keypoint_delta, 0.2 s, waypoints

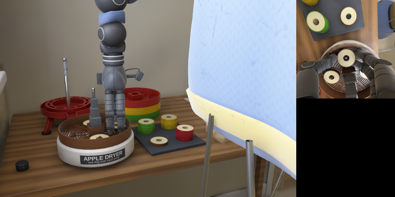R -98 314 804, 0 100 0, 11 0 -99, 51, tips 0 -37 177, 15 37 178, -15 36 178. Base. Camera 400, 0 28 96, 100 0 0

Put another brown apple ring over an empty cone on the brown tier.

R500500500500500505501500496t500499500i500502500m500502500
